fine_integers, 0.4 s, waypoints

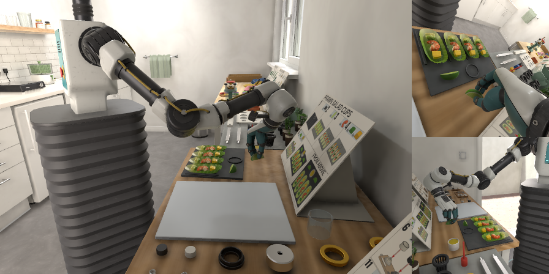R 452 -420 61, 0 -4 -100, 8 100 -4, 12, tips 15 33 125, 23 61 125, 7 59 125, -10 41 59, -21 41 54. Base. Camera -183 -1079 434, 51 80 -32, 84 -54 -2
45232,-42012,6111,-1272,-31355,615,1210,1532,3270,12450,2342,6073,12547,677,5886,12550,-1028,4140,5924,-2143,4095,5383,0,0,0

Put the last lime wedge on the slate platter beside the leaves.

45757,-38373,7654,-9626,-29773,504,0,1583,3951,12283,2288,5765,12463,652,5520,12411,-1005,4124,5925,-2088,4093,5370,0,15,3
